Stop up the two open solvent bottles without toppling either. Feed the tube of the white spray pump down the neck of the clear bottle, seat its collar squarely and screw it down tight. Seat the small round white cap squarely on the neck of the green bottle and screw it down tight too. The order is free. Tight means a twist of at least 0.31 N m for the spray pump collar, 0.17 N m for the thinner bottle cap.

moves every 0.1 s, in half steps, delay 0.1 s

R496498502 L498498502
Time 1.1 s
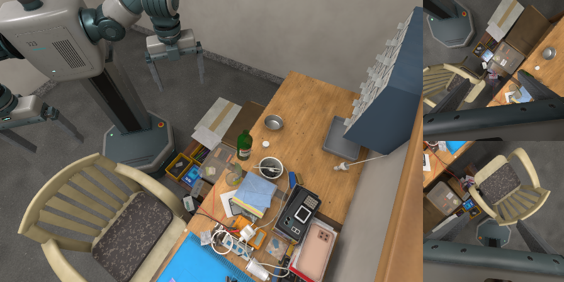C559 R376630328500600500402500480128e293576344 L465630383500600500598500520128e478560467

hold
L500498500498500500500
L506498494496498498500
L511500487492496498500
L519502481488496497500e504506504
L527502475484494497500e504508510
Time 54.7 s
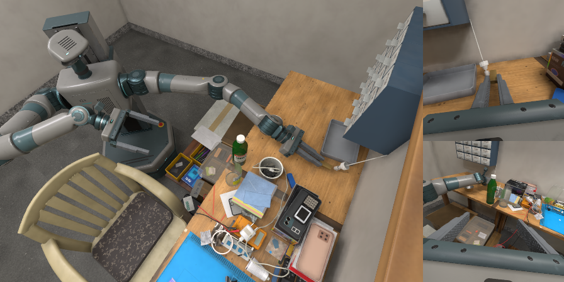C559 R428678362590542486485500401128e288658343 L601715343579531448445500416019e493698444

L527510483496494494500
L527504487496494494500
L527500485496492494500
L527498487498492494500
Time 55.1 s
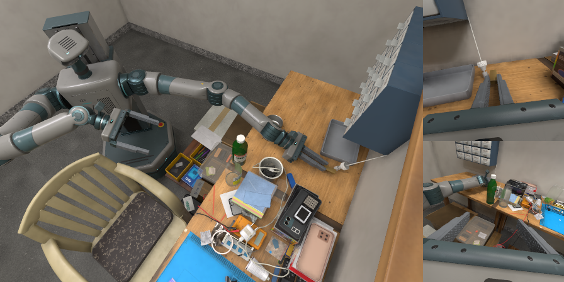C559 R428678362590542486485500401128e288658343 L606717340582528450448500415019e491700435

L521500489498494494500
L516498493498494494500
L508498498
L502496500
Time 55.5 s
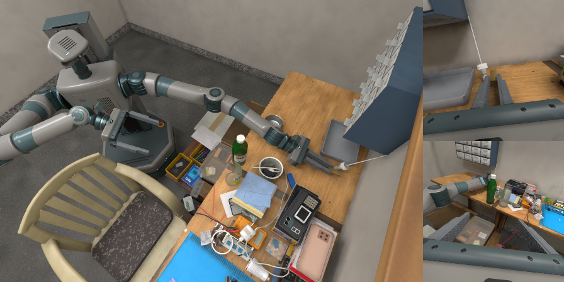C559 R428678362590542486485500401128e288658343 L610717338584525452450500413019e488700426

hold
hold
hold
L496496504500498500500
L498496508500496500500
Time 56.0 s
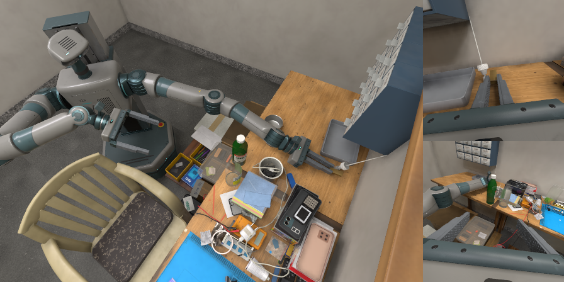C559 R428678362590542486485500401128e288658343 L610717338584524452451500413019e487700425

L501496512500492500500
L503496516500490500500
L503496518500488500500
L503496520500488500500
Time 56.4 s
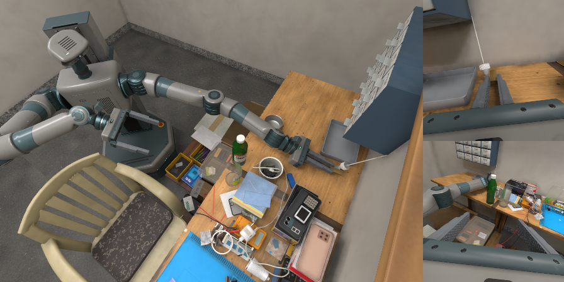C559 R428678362590542486485500401128e288658343 L611717340587525457455500411019e487700424

L503496520500488500500
L503496518500490500500
L503496518500490498500
L501496518500490498500
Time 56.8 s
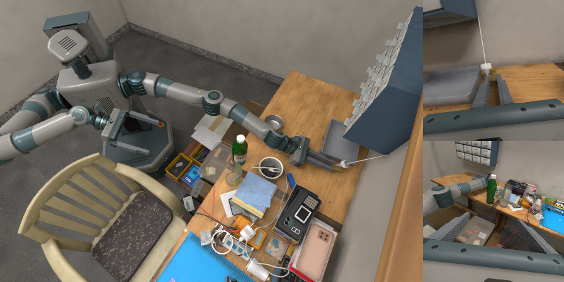C559 R428678362590542486485500401128e288658343 L612717342589525461460500408019e487700424

L499496518500490500500
L497494518500492500500
L495494516500494500500
L493494514500494500500
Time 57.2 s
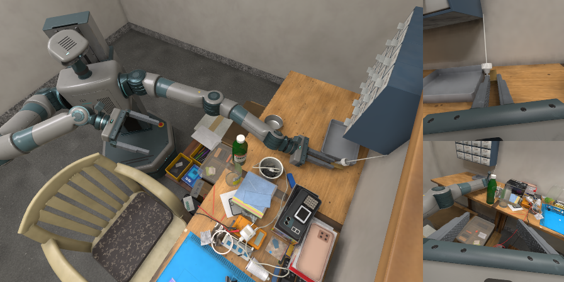C559 R428678362590542486485500401128e288658343 L612717345591525466465500406019e487700425

L489496513
L487496511
L487496513
L485496511
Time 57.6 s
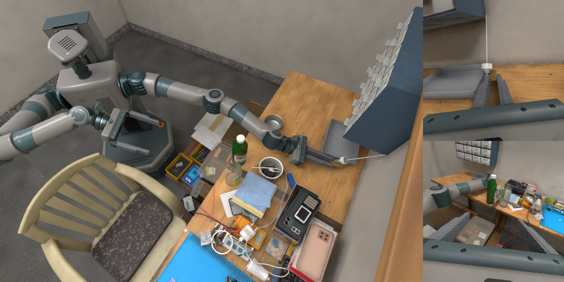C559 R428678362590542486485500401128e288658343 L611717347592525468467500406019e488701428

L485496511e509494522
L485496511e507494522
L485496511
L487496511500500502500
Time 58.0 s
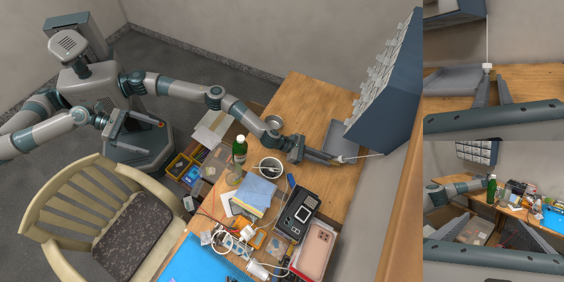C559 R428678362590542486485500401128e288658343 L609717348592525468467500406019e490700433

L488496509
L490496506
L492496504
hold
